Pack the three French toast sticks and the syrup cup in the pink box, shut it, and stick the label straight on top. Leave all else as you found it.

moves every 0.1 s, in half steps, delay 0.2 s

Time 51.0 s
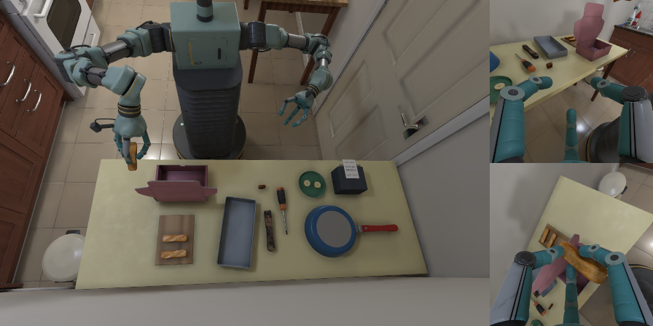C565 R428690335487584448496552585029t500478647i519511647m480511647e381665402 L570729404437531429428443539067t500542646i536479646m464479646e616724514

B497510495
B496510495
B496510495
B497510495
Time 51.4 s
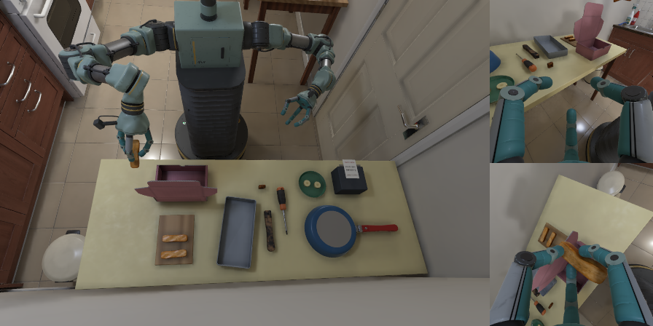C565 R430690338486584448497552585029t500478647i519511647m480511647e383665405 L573729404436531430428443540067t500542646i536479646m464479646e620724514

B497510495
B497509495
B497508496
B497508496
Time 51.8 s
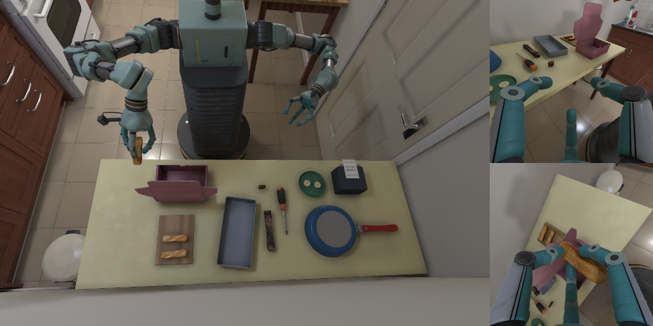C565 R431689341485584448498552585029t500478647i519511647m480511647e386665409 L575729405435531431429443541067t500542646i536479646m464479646e625724514

B498507497
B498506497
B499504498
B499503498
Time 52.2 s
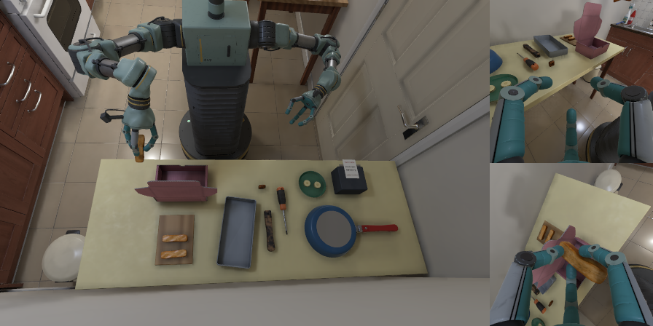C565 R432689343485584448499552585029t500478647i519511647m480511647e388665411 L577729406434531432429443542067t500542646i536479646m464479646e628724514

hold
B499502499
B497509495
B493521489
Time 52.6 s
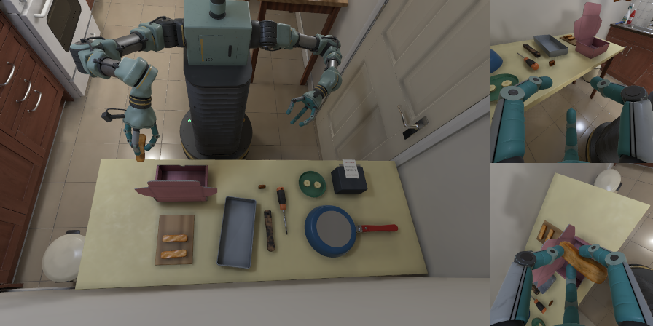C565 R432690343484584449500552585029t500478647i519511647m480511647e389665412 L577729405434532432429443542067t500542646i536479646m464479646e629724514

B489535482
B485546477
B483554473
B482558471
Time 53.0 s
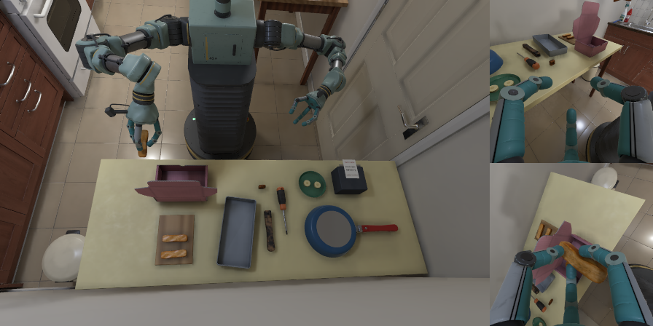C565 R437690351482584449504552585029t500478647i519511647m480511647e397665422 L584729406431532435431443545067t500542646i536479646m464479646e642724513

B482558471
B483555472
B485548475
B488539480
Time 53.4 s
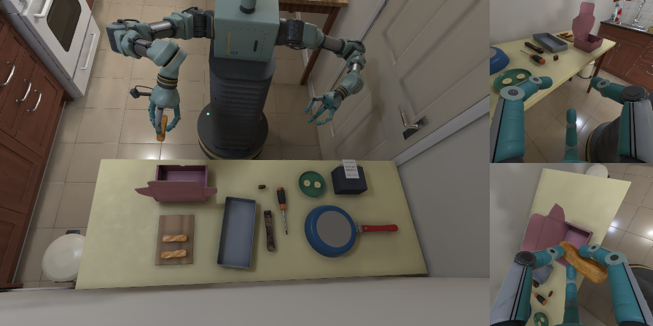C565 R450689366478584451511552585029t500478647i519511647m480511647e415665439 L601729408425531441436443551067t500542646i536479646m464479646e666724509

B492527487
B496514493
hold
hold
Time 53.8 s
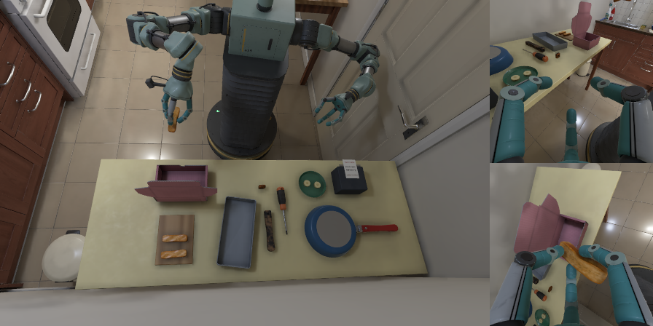C565 R456689372475584452514552584029t500478647i519511647m480511647e424666448 L610729408423531445438443554067t500542646i536479646m464479646e679723505

hold
hold
hold
hold
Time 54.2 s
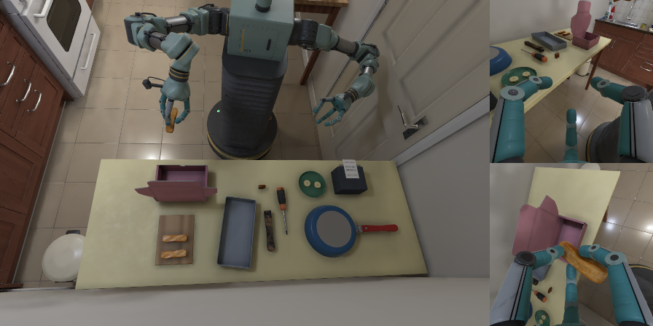C565 R454690372476584452515552584029t500478647i519511647m480511647e424665448 L608729408423532445438443554067t500542646i536479646m464479646e678724506

hold
hold
R490524485
R487548465
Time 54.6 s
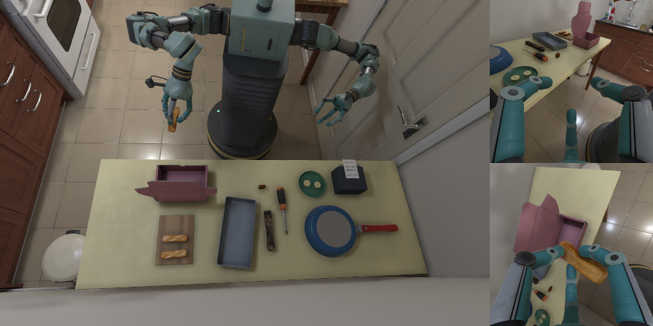C565 R456689372476584452514552584029t500478647i519511647m480511647e424665448 L609729408423531445438443554067t500542646i536479646m464479646e678724506

R484574441
R481586429e513552468
R479594423e517554468
R476594422498498501500
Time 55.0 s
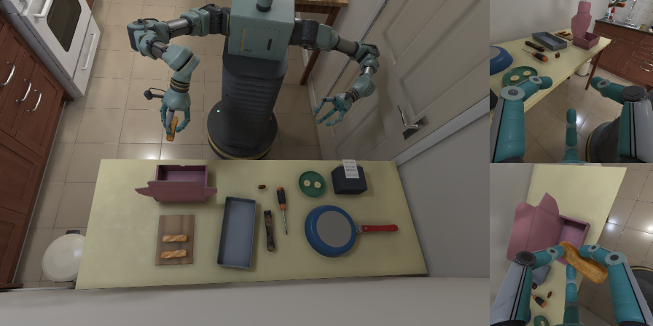C565 R453701363476585452514552584029t500478647i519511647m480511647e425673443 L609729408423531445438443554067t500542646i536479646m464479646e678724506

R477596424
R477596424
R480600428
R481600434
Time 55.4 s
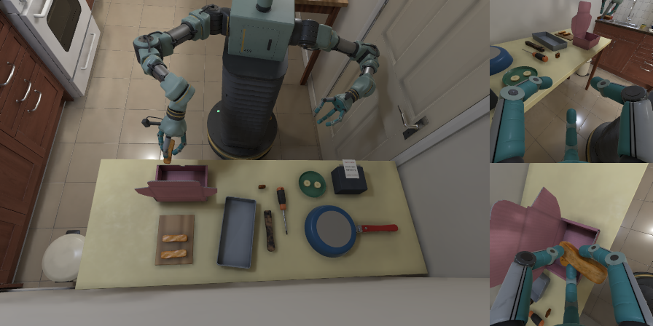C565 R449718349476584452514552584029t500478647i519511647m480511647e429683437 L609729408423531445438443554067t500542646i536479646m464479646e678724506

R485596450
R489584469497498499500
R495554484
hold
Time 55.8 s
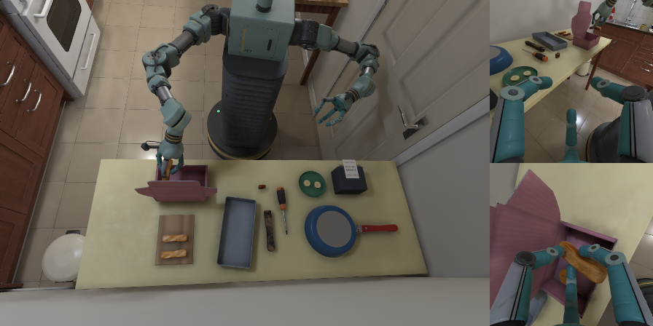C565 R446738338476584452513552584029t500478647i519511647m480511647e435694432 L609729408423531445438443554067t500542646i536479646m464479646e678724506

R498502501
hold
hold
hold
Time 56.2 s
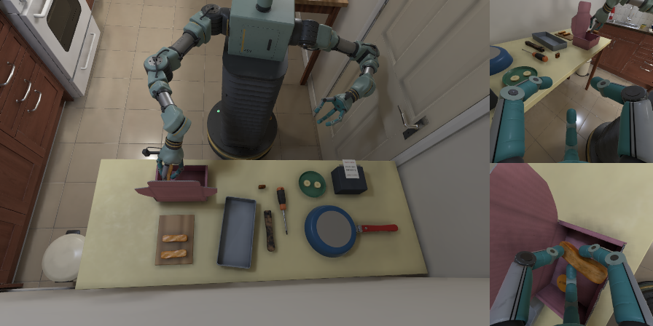C565 R446739337476584451513553584029t500478647i519511647m480511647e435696432 L609729408423531445438443554067t500542646i536479646m464479646e678724506

R501520497
R503542491
R507562486e525530487
R507564486500502500500e528526484
R506562491
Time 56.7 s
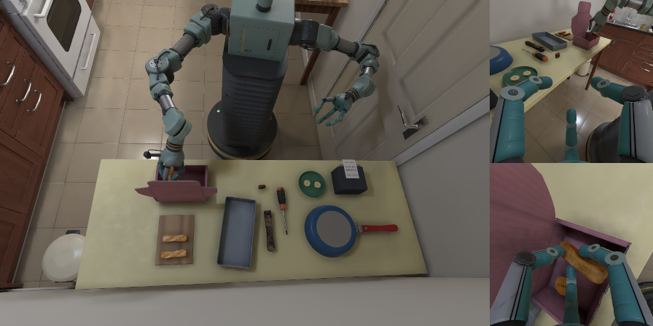C565 R447746336476584451513553584029t500478647i519511647m480511647e437699431 L609729408423531445438443554067t500542646i536479646m464479646e678724506

R502554496
R501544502500500500500
R499536503
R498522504
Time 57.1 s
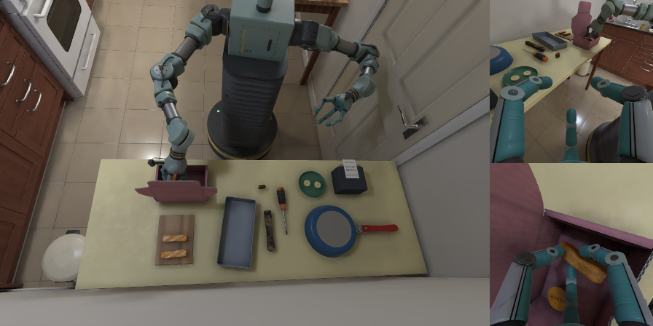C565 R448757334476584452514552584029t500478647i519511647m480511647e439704430 L609729408423531445438443554067t500542646i536479646m464479646e678724506

hold
hold
hold
hold
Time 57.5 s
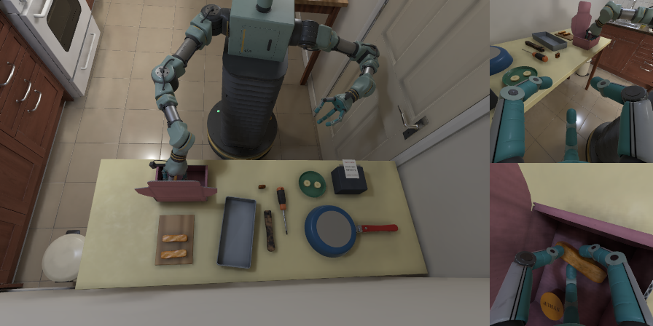C565 R448759334476584452514552584029t500478647i519511647m480511647e440706430 L609729408423531445438443554067t500542646i536479646m464479646e678724506

hold
Rt500495500i504502500m497502500 Lt500492500i493504500m507504500
Lt500488500i490506500m510506500
Lt500489500i490506500m510506500
Rt500499500 Lt500493498i490506497m510506497
Lt500498500i498501500m502501500
Lt500492498i490506497m510506497
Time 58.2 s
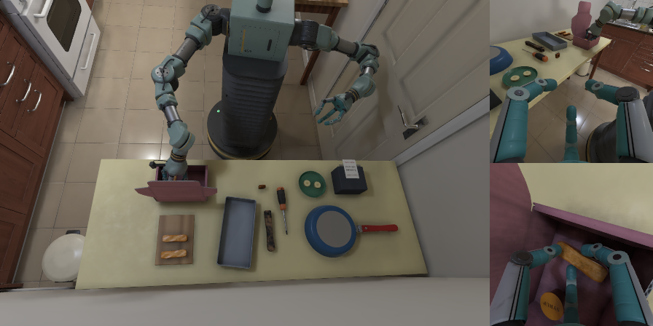C565 R448759334476584452514552584037t500473647i523513647m477513647e440706430 L609729408423531445438443554043t500530646i525486646m475486646e678724506

R499488503 L491498489494500499500t500483494i480511491m520511491
R499474503500498500500 L477498465483500499500t500499500i498501500m502501500
R499464503 L468498447476502496500t500507503i509495504m491495504
R499468503 L468498447477504493500e509458437
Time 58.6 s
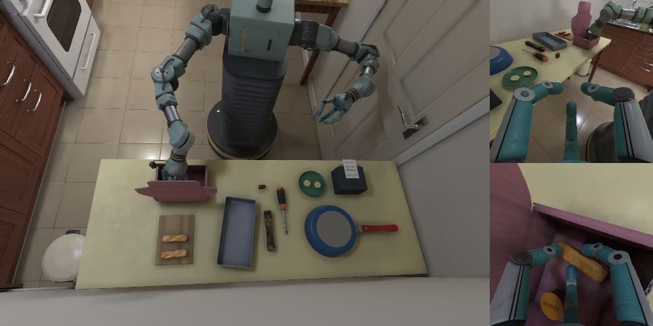C565 R448759334476584452514552584037t500473647i523513647m477513647e439705430 L608729407423531444438444555015t500518642i512493641m488493641e679724504

R499474503 L474498455483504492500t500505502
R498476504 L476496463486506490500
R499478506 L478496466488506489500i501499500m499499500
R499478506 L480496465488506489500e498484449
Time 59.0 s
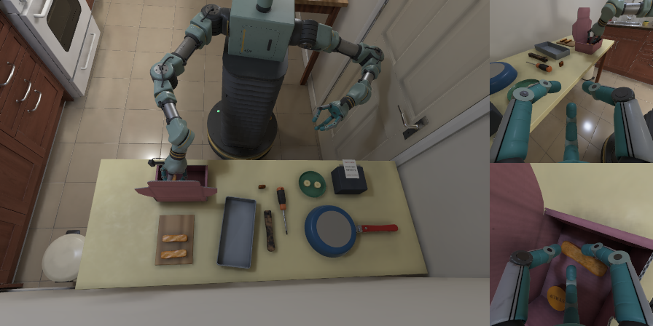C565 R448753334476584452513552584037t500473647i523513647m477513647e439702430 L603729397422526443438454563041t500528647i525486647m475486647e680717493

R499478506 L480498465488506489500e491508449
R499472506 L480498461489508486500e483532444
R499468506 L476498456488510481500e478540436
R499464506 L476498451489512479500
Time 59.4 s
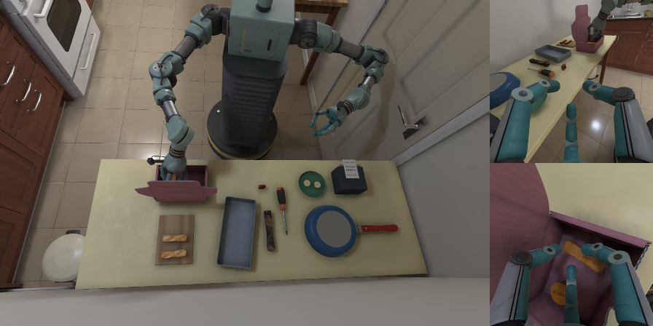C565 R448750335476584452513552584037t500473647i523513647m477513647e438700430 L599729390422527444438463569042t500529647i525485647m475485647e679716484

R497464507 L473500451488512477500
R497462507 L472498449488512477500
R495454508 L468500435488514470500
R494442509 L460500419487518461500
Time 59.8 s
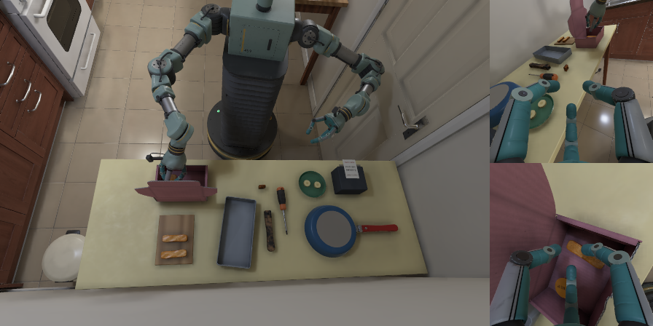C565 R448744335476584452513552584037t500473647i523513647m477513647e438696431 L595730381422533447439476576042t500529647i525485647m475485647e674723472

R485432507 L451502401488522451500
R463434505 L440502384488524444500
R437440502 L432502375488522437500
R418452502 L427500376486518433500
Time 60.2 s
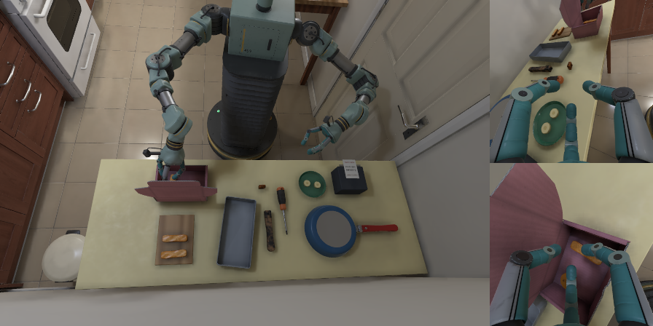C565 R447734336476584451513552584037t500473647i523513647m477513647e437690431 L588732366426548453445497584042t500529647i525485647m475485647e662723449

R416466502 L430498383484512434500
R428472503 L444494405483506447500
R447478503 L458494432484502460500
R473484503 L479494464490500478500
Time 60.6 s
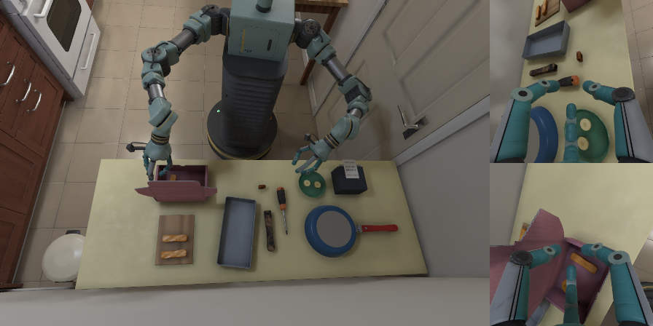C565 R433727336476584452513552584037t500473647i523513647m477513647e433686434 L576734344444570456459523588042t500529647i525485647m475485647e642712426

R491490504
hold
L501496502498500501500
R502496503500502500500
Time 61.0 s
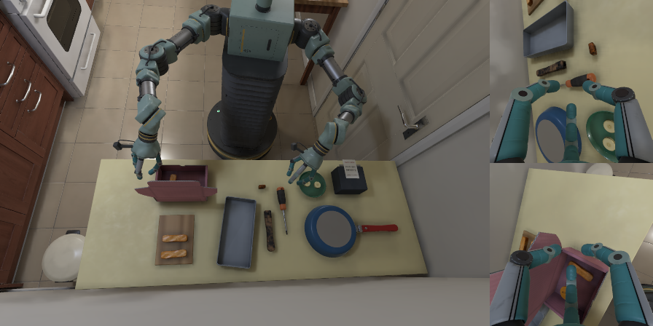C565 R428724336476584452513552584037t500473647i523513647m477513647e433686434 L572733337454575452464533587042t500529647i525485647m475485647e636708422

hold
hold
R500498504
hold
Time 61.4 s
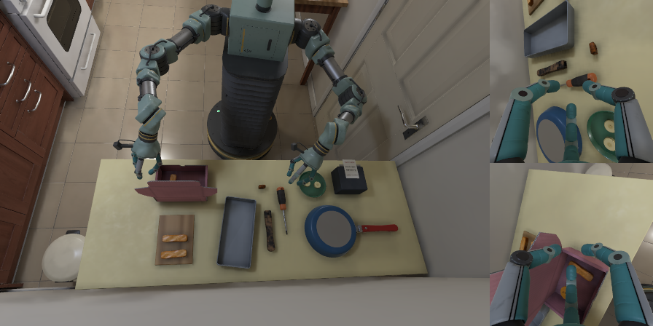C565 R428724336476584452514552584037t500473647i523513647m477513647e433686434 L572733337453574452464533587042t500529647i525485647m475485647e636708423

L502498503
hold
L502496503
L502496503
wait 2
